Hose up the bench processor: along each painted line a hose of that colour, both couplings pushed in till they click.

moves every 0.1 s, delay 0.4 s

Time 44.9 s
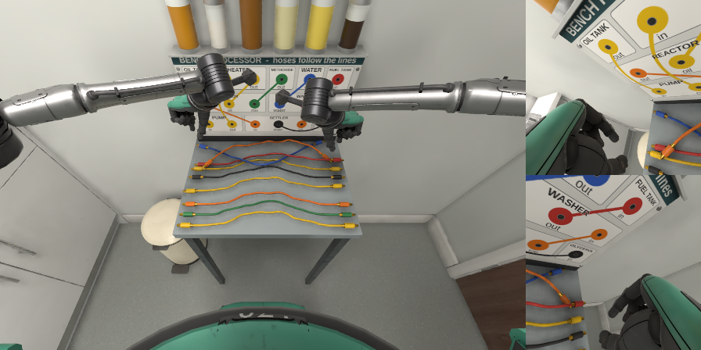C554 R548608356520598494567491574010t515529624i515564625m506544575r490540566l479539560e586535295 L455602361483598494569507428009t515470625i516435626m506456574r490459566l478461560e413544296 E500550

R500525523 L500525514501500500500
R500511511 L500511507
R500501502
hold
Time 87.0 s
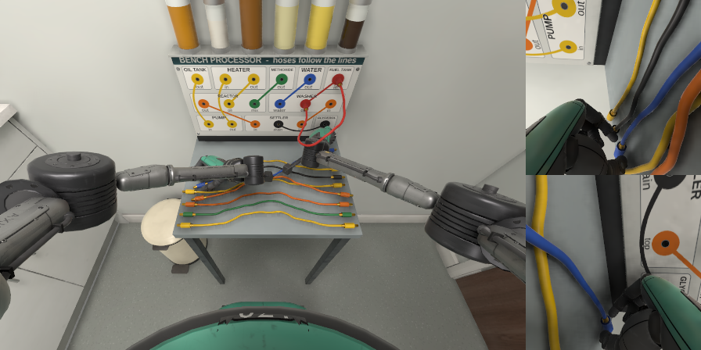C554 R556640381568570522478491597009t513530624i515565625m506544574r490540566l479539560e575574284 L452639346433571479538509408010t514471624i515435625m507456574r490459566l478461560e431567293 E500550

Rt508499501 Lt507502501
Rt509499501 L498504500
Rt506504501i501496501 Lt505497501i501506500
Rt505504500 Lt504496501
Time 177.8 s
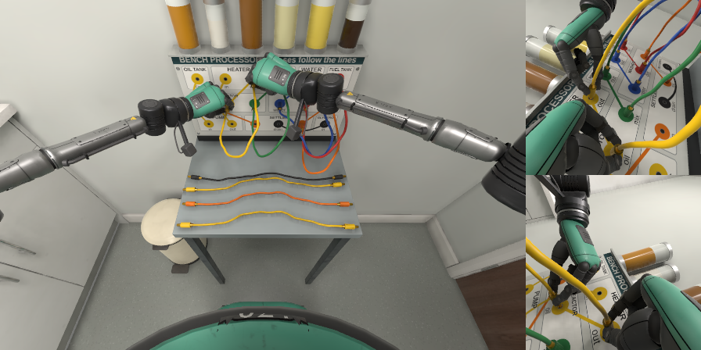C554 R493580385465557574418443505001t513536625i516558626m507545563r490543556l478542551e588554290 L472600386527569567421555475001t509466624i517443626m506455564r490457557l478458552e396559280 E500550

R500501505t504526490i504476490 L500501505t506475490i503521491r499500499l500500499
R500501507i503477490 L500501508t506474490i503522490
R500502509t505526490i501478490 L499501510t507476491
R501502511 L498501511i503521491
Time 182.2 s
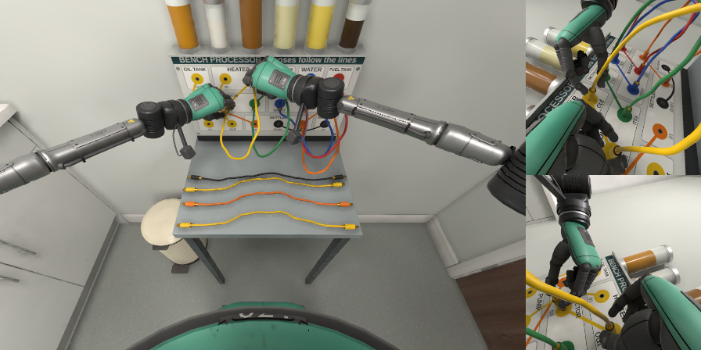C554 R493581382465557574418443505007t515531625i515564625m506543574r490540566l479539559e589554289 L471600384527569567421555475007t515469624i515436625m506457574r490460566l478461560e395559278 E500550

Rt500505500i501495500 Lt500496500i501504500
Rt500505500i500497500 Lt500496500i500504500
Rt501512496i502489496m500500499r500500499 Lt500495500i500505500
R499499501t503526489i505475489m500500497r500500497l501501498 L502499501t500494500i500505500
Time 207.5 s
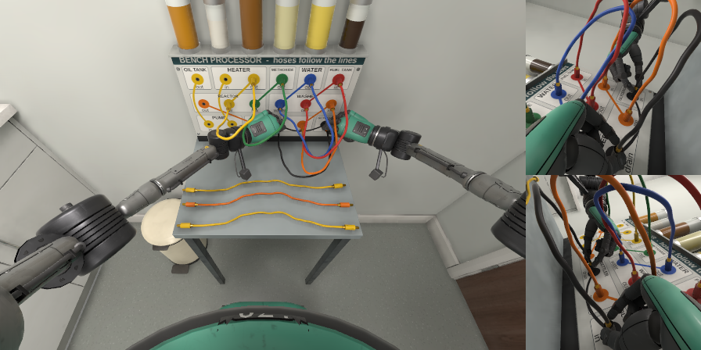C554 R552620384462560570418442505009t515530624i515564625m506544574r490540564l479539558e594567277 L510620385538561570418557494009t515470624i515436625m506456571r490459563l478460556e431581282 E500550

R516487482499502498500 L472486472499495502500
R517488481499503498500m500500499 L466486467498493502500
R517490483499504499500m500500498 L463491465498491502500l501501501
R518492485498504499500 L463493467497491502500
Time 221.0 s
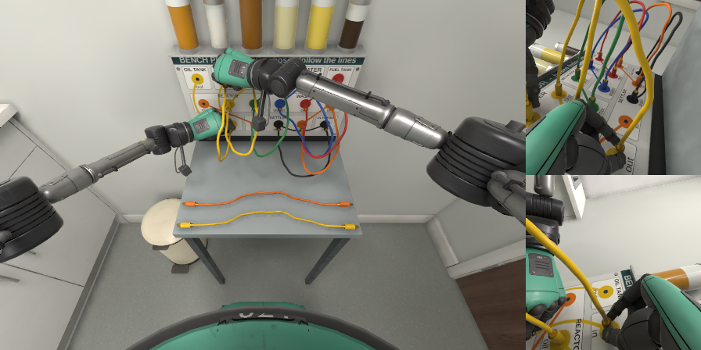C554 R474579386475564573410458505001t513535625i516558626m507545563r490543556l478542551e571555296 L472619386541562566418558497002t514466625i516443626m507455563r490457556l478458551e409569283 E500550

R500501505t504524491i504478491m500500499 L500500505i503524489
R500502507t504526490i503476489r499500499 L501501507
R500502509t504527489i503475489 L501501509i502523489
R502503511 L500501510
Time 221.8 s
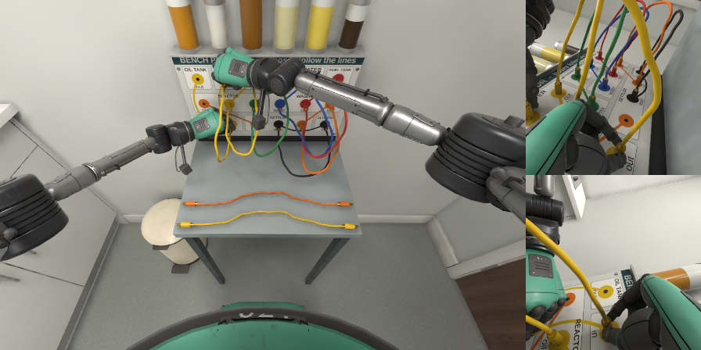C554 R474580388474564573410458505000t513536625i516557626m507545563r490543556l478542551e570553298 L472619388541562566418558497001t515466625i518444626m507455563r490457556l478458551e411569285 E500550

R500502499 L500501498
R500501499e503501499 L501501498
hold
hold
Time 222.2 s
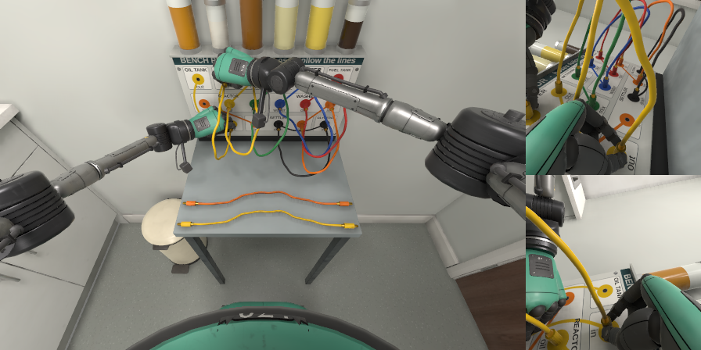C553 R474579389474564573410458505000t514536625i516557626m507545563r489543556l478542551e570553299 L472619389542562566418558497001t516466625i518444626m507455563r490457556l478458551e411569286 E500550

hold
Rt503525490
Rt503524491i504477490
Rt501512496i502488496 Lt503476491i503520491m500500501
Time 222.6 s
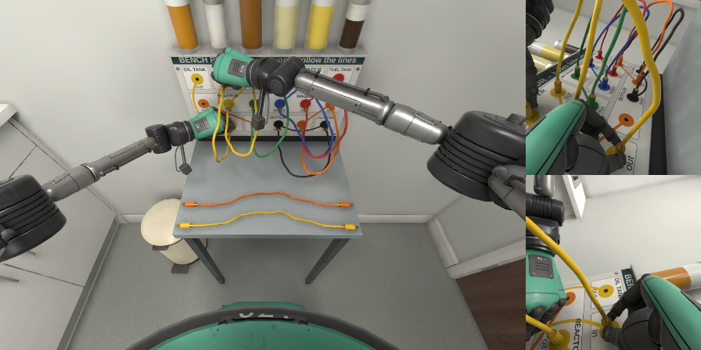C554 R474579387475564573410458505000t513536625i516557626m507545563r489543556l478542551e571553297 L472619387541563566418558496001t515466625i517444626m507455563r490457556l478458551e410569283 E500550

Rt501500500i499500500 Lt502487495i501509496m500501505r500502504l500501501
R500500500t500499500i499501500 Lt501500498i500496499m500502508r500504506l501502506
Rt500499500i499502500 Lt501504499i499492500m499501506r500502505l501502505
Rt501499500i500502500 Lt501505500i499492500m499500504r500500503
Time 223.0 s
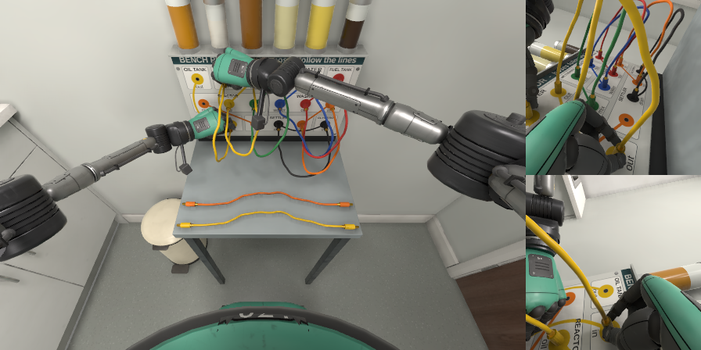C554 R474579387475564573410458505000t513536625i517558626m507545563r489543556l478542551e571553297 L472619387541563566418558496001t514466625i516444625m507455563r490457556l478458551e410569283 E500550

Rt500498500i499502500 Lm499500504r500500502l500500502
Rt501493499i499507499m500499504r500499504l501498502 Lm500499505r500500502
Rt501495499i499505499l500499503 Li499500500m500499505r500500502l500500502
Rt502497499i500503499m500499508r500498507l501498506 Lt500499500m500499504r500500502l500500502
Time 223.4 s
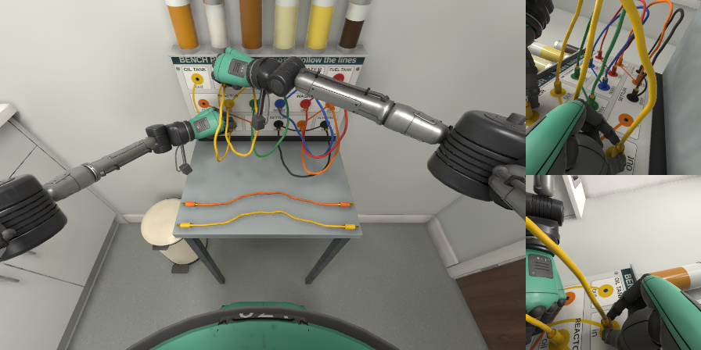C554 R474579387475564573410458505004t513533625i516560627m507545563r489543556l478542551e571553297 L472619387541563566418558496008t515470624i516437625m506457570r490460562l479461556e410569283 E500550

Rr500500504l500499504 Li500501500r500500502
R500500497t501501500r500501503 L500500497
R501501494m500500502r500500502l500500502 L499500494
R501502491m500500502 L499501491
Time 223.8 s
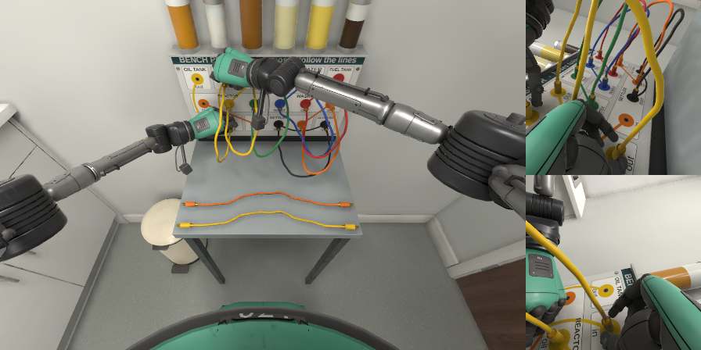C554 R474580387475564573410458505011t514528624i515565626m507544567r490542560l478540554e571553297 L472619387541563566418558496011t515472624i515435625m506456576r490460564l479461558e410569283 E500550

R501501490m500500502l501500502 L499501490m500500499
R500501492m499500502r500499501 L499501491
Lm500500498
Rr500499501 Lm500500498
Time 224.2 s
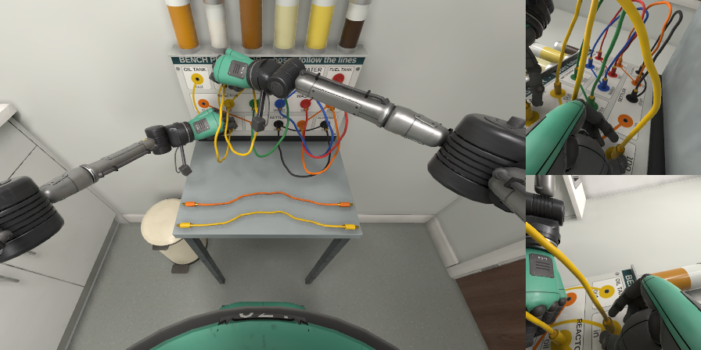C554 R474580385475564573410458505010t515529624i515565625m507543572r490541564l478540558e572555296 L471620385541563566418558496010t515471624i515436625m506456577r490460566l479461559e408569282 E500550

Rr500500501
Lm500501499
Rr500500501
Rt500502500i500497500l500499501 Lt500497500i500502500
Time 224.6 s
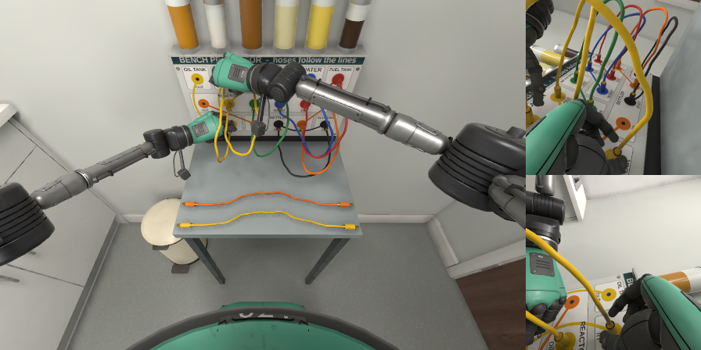C554 R474580383475564573410458505010t515529624i515565625m506543574r490540565l479540559e573557295 L471620383541563566418558496009t515471624i515436625m506456575r490460566l479461559e406569280 E500550

R501499499t500505500i500495500 L500500500t500495500i500504500
R501499498 L499501501i500504500
Rt500504500i500495500 Lt499495500i500504500
R500499499t500504500i500495500 Lt500496500i501504500
Rt500504500i501495500 Lt500496500i501504500
Rt500504500i501494500 Lt500495500i500505500
Ri500499500 Lt500500499i500503500
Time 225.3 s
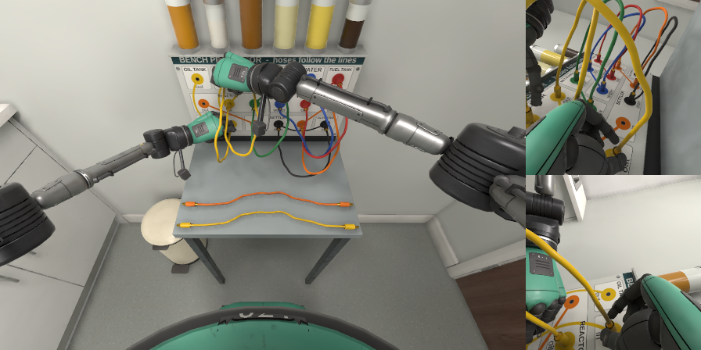C554 R474580383474564573410458505003t515534624i516560626m506543574r490540566l478539560e573557295 L471620383541563566418558496002t515466624i516440625m506457574r490460566l479461559e407570281 E500550

Rt501513496i502486495m500500499r500500499l501501499 Lt501487496i502513496m500500499r500500499
R500500502t503526489i505474488m501500497r500500497l501500497 L501499501t503474489i505525488m500500497r500500497l500500497
Rt504534483i507465481 L501498502t505465483i507533482l501500497
Rm500500497r500500497l501500497 L501498504t504466483m500500497r500500497
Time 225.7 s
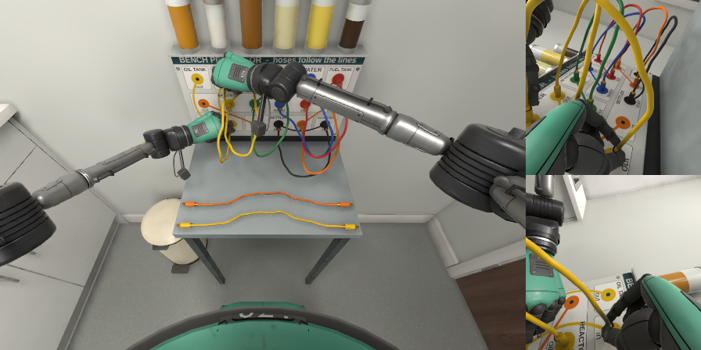C554 R474580383474564573410458505000t515536625i516556626m506543574r490540566l478539560e573557295 L471620383541562566418558496000t515463625i516443626m506457574r490460566l479461559e406570281 E500550

R500500502m500500497r500500497l501501497 L500499508m500500497r500500497l501499498
R501501505m500500497 L499500513m500500497l500499498
R502502508m500500497r500500497l500500498 L498500518m500500497r500500497l500500498
R503503511m500500497r500501497l500500498 L497500519m500500497r500500497l500500498
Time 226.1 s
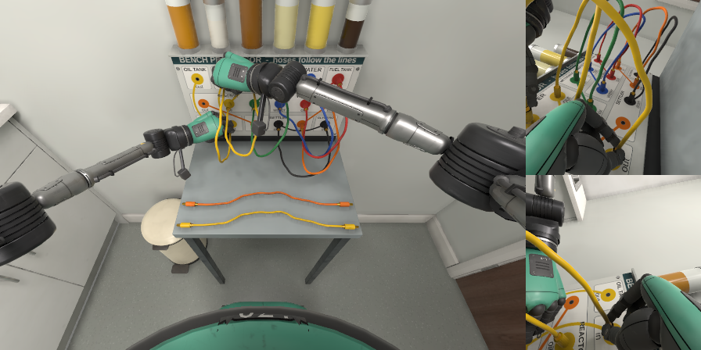C554 R474580383474564573409458505000t516538624i516555626m507543571r490540563l479539557e573556295 L471620384541563566418558497000t515461624i516444626m506457571r490460563l479461556e407569281 E500550

R503504515m500500497l500500498 L497499519m500500497l500499498
R504504519m500500497r500501497l500501498 Lm500500497r500499498l500499498
R505504521
R505504520m500501498r500501498l500501499 Lm500499498r499499499l500499498
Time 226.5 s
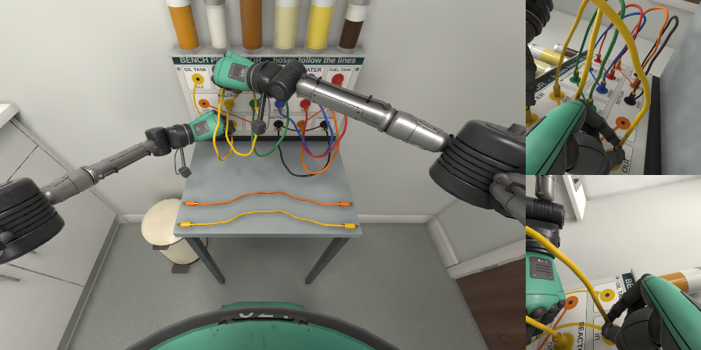C553 R474580385474564573410458505000t516538624i516555626m506543567r490540560l479540554e572555298 L472620386542563565418558497000t516461624i517444626m506457568r490460560l479460554e411569285 E500550

Rl500501499
Rm500501499r500501499 Lm500499498r499499499
Rm500501499r499501499l500501499 L498502515
hold
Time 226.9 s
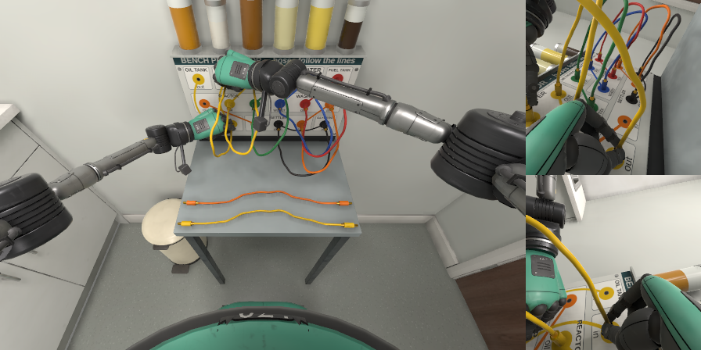C553 R474580387473564572410457504000t516538624i517555626m506543564r490541557l478540552e571551300 L471620388542563566418558497000t516461624i517444626m506456565r491459557l479459552e412569287 E500550

Lr500498499
R504505512t502530485i505469483m500500501r500501500l500500501 L499502511t503470486i505529484m500500501r500499500l500500501
R501503504t501515493i502484492m500498504r500500503l501498502 L500501504t501485494i502515493m500502503r500500502l500500503
R500502501t499497499i499502498m500500506r501498508l501499505 L501501501t499503499i499498498m500500506r500502507l501502506
R500502501t499491500i498509499m500499506r500499506l501498505 L501501501t499510500i498492499m500501506r500502508l501503507
Rt499490501i499510500r500499503 Lt499511500i499491500m500500505
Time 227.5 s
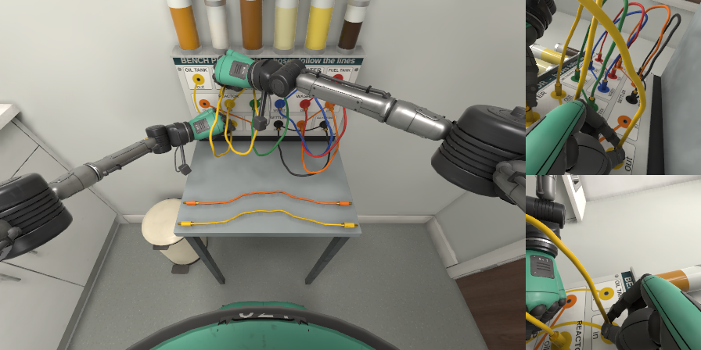C553 R474580387473564572410457504000t516538624i517555626m506545562r489542556l478542551e571552300 L471620388542563566418558497000t516461624i517444626m506455563r490457556l478458551e411569286 E500550

Rt499492501i499510501m500500502r500500502 Lt499510501i498490501m500500503r500501503
Rt500497501m500500502r500500502l500500502 Lt500503501i499495501m500500504r500500502l500500502
Ri499500500m500500502r500500502 Li500500501m500500504
R504495494500501500500t500501500i500498500m500500502r500500502l500500502 L496496496t500498500i500502500m499500505r500500501
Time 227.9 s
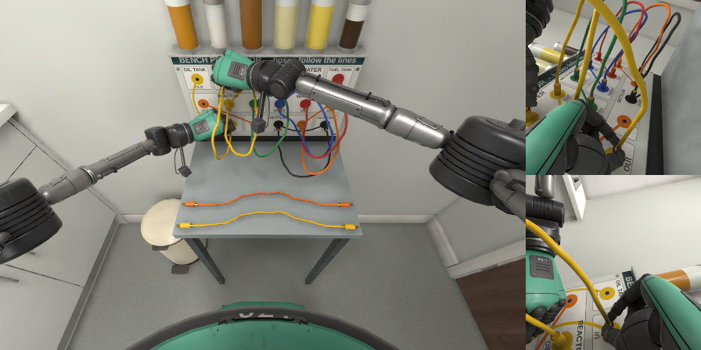C554 R474580384474564573410458505003t515534624i516560624m506544569r490541563l479540556e572555296 L471620385541563566418558496003t515467624i516440624m506456569r490459563l479461557e409569282 E500550

R513487484499503500500m500500502 L489491490m499500504
R524479474499505499500m500500502r500499501 L482487484500499501500t500499500
R530476467499507499500i500499500l501500501 L480486480500498501500m500500499
R533476466499508499500m500500501 L480488480499498501500
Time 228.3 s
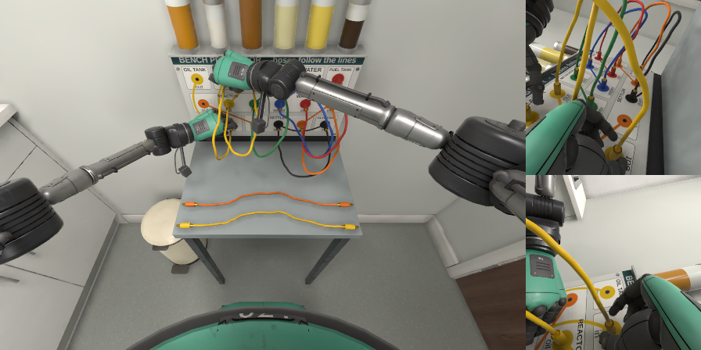C554 R474580385475564573410458505012t515528625i515566625m507544571r490541565l478540558e573555296 L471620385541563566418558496012t515472625i515434626m507457574r490460566l478461560e408569282 E500550

R536479467498509498500 L480490481499497501500
R539484469498511498500 L481492482499495501500m500500499
R542491472498512498500 L484495481498493502500
R545499475497513498500 L488497480498490503500
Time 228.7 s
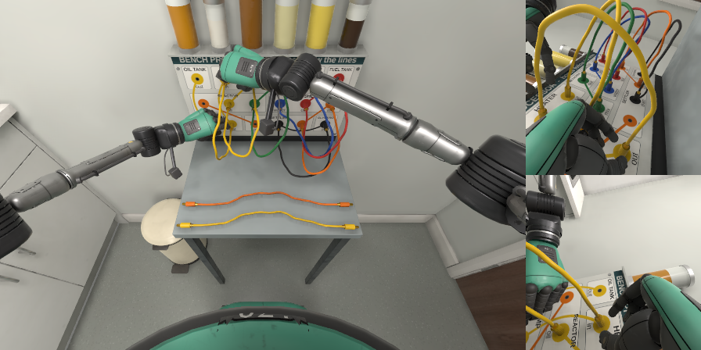C554 R483572374480565574410459512010t515529624i515565625m507544573r490540566l479539559e584561288 L464615379539563567418557495010t515471625i515435625m506457576r490460566l478461560e396566275 E500550

R547506478497514497500 L491498480497488504500
R547511481497514497500 L494501479497486504500
R547515483497514497500 L495502480497485504500
R548517485497515497500 L496503479497485505500
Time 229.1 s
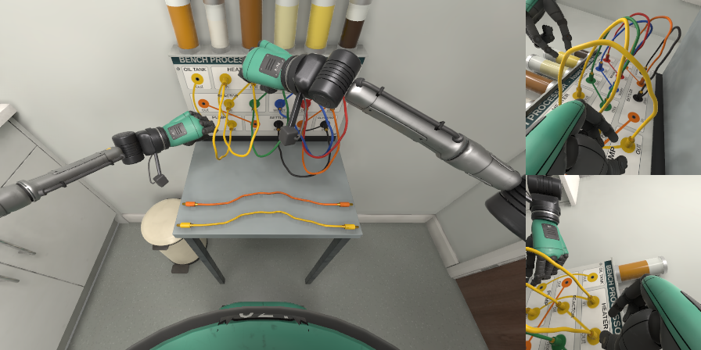C554 R499567362493567574412461526010t515529624i515565625m507544574r490540566l479539560e597563279 L457613372532566568417554487010t515471625i515435625m506456575r490460566l478461560e387563266 E500550

R548517485497515497500e524491472 L496502480496485505500
R548517485496515497500 L497502480496484505500
R547517485496515497500 L497502480496484505500
R545520485497515497500 L497503480497484506500
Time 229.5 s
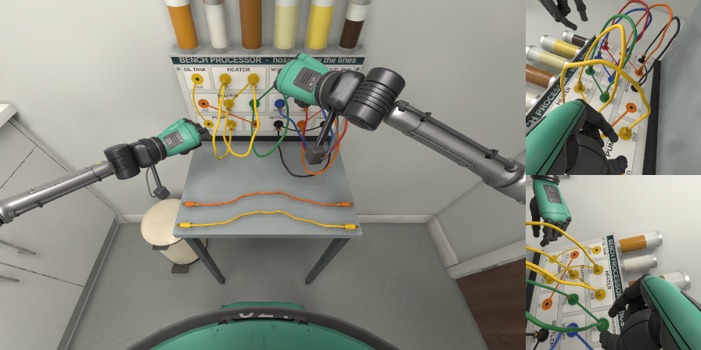C554 R518571354509570571417465544010t515529624i515565625m507544574r490540566l479539560e607563267 L454613364515570570419549468010t515471625i515435625m506456575r490460566l478461560e382563256 E500550

R543522485497515497500 L497503480497483506500
R538524485497516497500 L498504479496483506500
R533526484497516497500 L498504479496482505500
R527530484497516497500 L498505480496482506500
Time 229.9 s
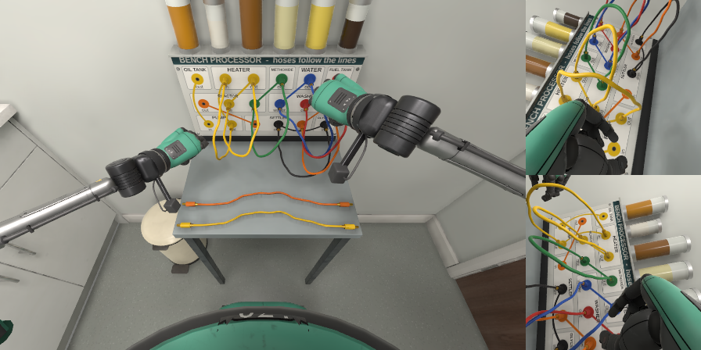C554 R540579347527572564428471564010t515529624i515565625m507544574r490540566l479539560e615558256 L451615355492574567425540447010t515471625i515435625m506456575r490460566l478461560e382567249 E500550

R523532485497516497500 L499506480496482506500
R518534485497516497500 L500506480495482506500
R515535485497516496500e492518501 L501506480496482506500
R512536485496516496500e489521502 L501506480496482506500
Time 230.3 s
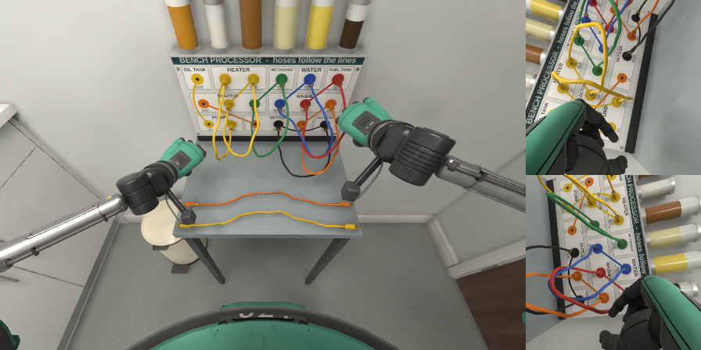C554 R553588341541573555441475577010t515529624i515565625m507544574r490540566l479539560e619557249 L450616347474576559436533430010t515471625i515435625m506456575r490460566l478461560e384572246 E500550

R511536485496516497500e488522502 L500507480496483506500
R510536485497516497500e486523501 L500506482496483506500
R508537486497516497500 L500509482495482506500
R502536489497516497500 L501512485495482506500
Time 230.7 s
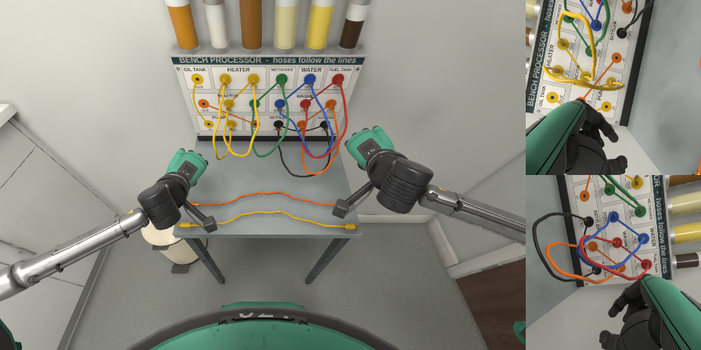C554 R561602335554573541458481589010t515529624i515565625m507544574r490540566l479539560e616563248 L449619338455576546453524415010t515471625i515435625m506456575r490460566l478461560e391580245 E500550

R493537492497516497500 L501517489496482506500
R482536496497515497500 L501521495496484505500
R472532501497514497500 L501525500496486505500e527512510
R473523503498510498500 L500521503497490504500
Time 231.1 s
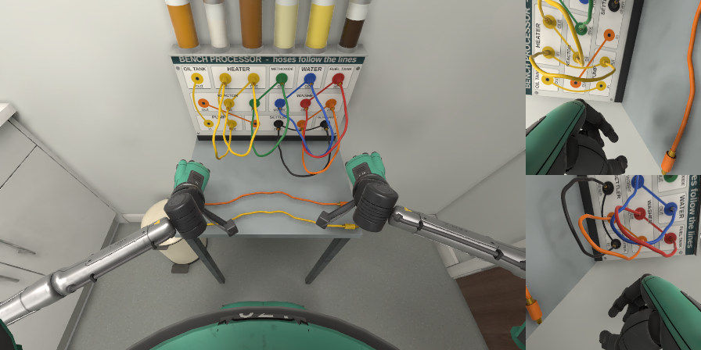C554 R565616329564573524479486597010t515529624i515565625m507544574r490540566l479539560e609573249 L448622330440575528474515405010t515471625i515435625m506456575r490460566l478461560e401588246 E500550

R484510502499505499500 L500511502499495502500
R496503500
L501500499
hold
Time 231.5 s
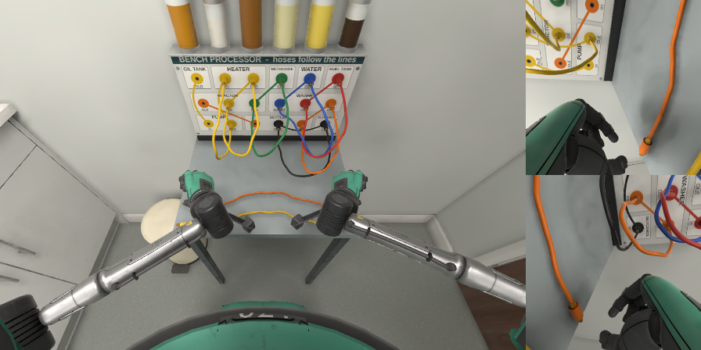C554 R557631327571570507500491600010t515529624i515565625m507544574r490540566l479539560e593586254 L448631328430571509495509400010t515471625i515435625m506456575r490460566l478461560e411594249 E500550

R500500500 L500501500
R499506500 L499506501500499499500
R499512500 L499512501
R499515499 L499515500
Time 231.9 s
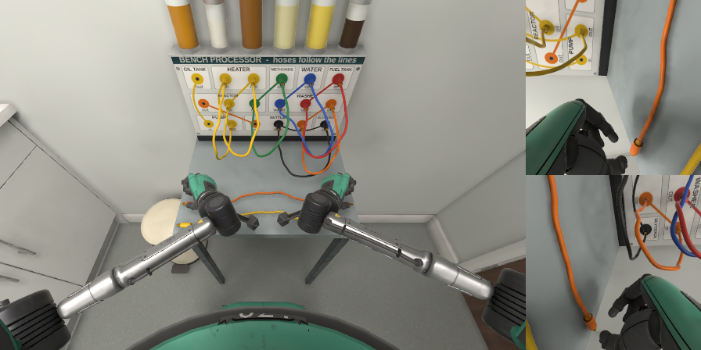C554 R556632328571570505501491600010t515529624i515565625m507544574r490540566l479539560e592587255 L448632328429570509496508400010t515471625i515435625m506456575r490460566l478461560e412594249 E500550

R500513499 L500513500
R500510500 L500510500
R500508500 L500508500
R500507500 L500508500
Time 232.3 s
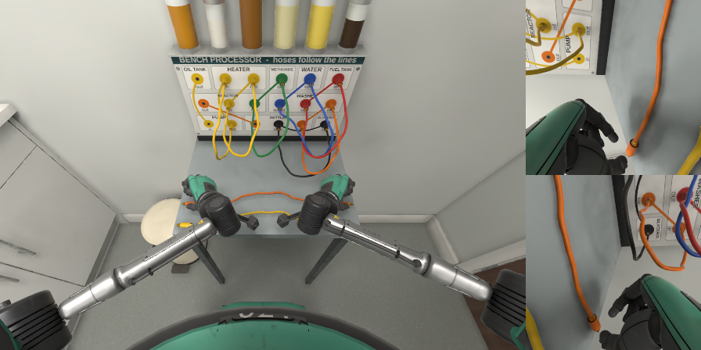C554 R556635327571570505501491600010t515529624i515565625m507544574r490540566l479539560e591588254 L448635328430571508497508400010t515471625i515435625m506456575r490460566l478461560e413595249 E500550

R500506500 L500508500
R500505500t502499500
Rt504499500 Lt505501500
Rt506498501 Lt506501500
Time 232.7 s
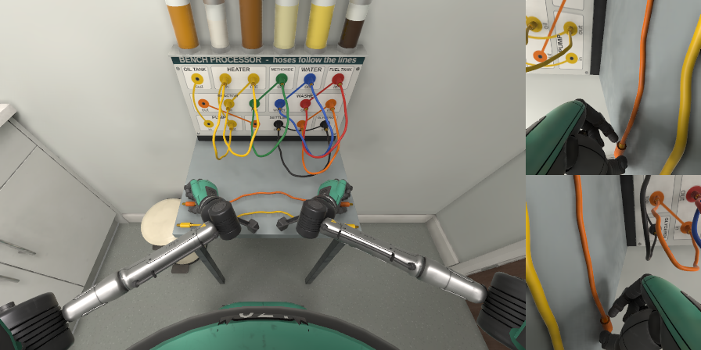C554 R556639327571570506501491600010t514530624i515565625m507544574r490540566l479539560e590589254 L448639328430571508497509400009t514471625i515435625m506456575r490460566l478461560e414595248 E500550

Rt507498501 Lt507501500
R501503500 Lt508501501
Rt505504501i500495500 Lt505496501i500504501
hold
